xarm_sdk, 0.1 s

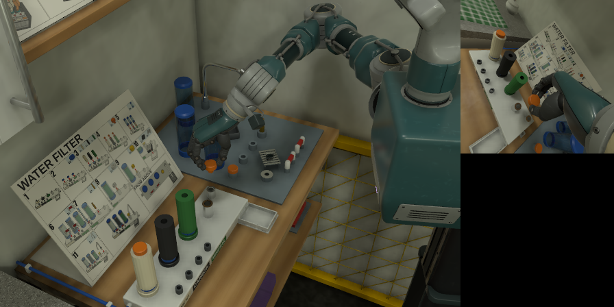R 446 -151 214, 3 1 -100, 96 27 3, 22, tips 14 28 124, 23 65 125, 6 65 125, -10 43 56, -22 42 51. Base. Camera 282 708 962, 10 -76 -64, -99 -12 -2
arm.set_servo_cartesian([446.2, -150.8, 213.6, 178.2, -0.3, 105.6])
arm.set_gripper_position(197)
arm.move_thumb(14.4, 27.9, 124.3)
arm.move_index(23.5, 65.2, 125.2)
arm.move_middle(5.7, 65.2, 124.6)
arm.move_ring(-10.2, 42.7, 56.1)
arm.move_little(-21.9, 42.0, 51.2)
base.move(0.0, 0.0, 0.0)

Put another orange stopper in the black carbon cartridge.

arm.set_servo_cartesian([472.4, -103.0, 221.8, 178.0, -0.3, 109.7])
arm.set_gripper_position(68)
arm.move_thumb(15.9, 44.8, 119.9)
arm.move_index(22.6, 56.2, 122.9)
arm.move_middle(5.5, 58.7, 122.2)
arm.move_ring(-10.7, 42.3, 56.5)
arm.move_little(-21.2, 41.1, 52.0)
base.move(0.0, 0.1, 0.0)
